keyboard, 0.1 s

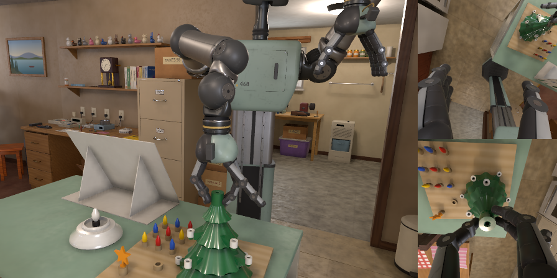R 24 259 611, 3 100 -1, 96 -3 -29, 24, tips 0 -22 145, 23 16 146, 0 20 147, -23 101 131. L 354 -31 763, 0 100 0, -100 0 9, 126, tips 0 76 145, 23 -74 147, 0 -74 147, -23 -74 147. Base. Camera 471, 0 20 98, 100 -2 0

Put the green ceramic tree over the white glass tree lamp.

R> index 0 -1 0
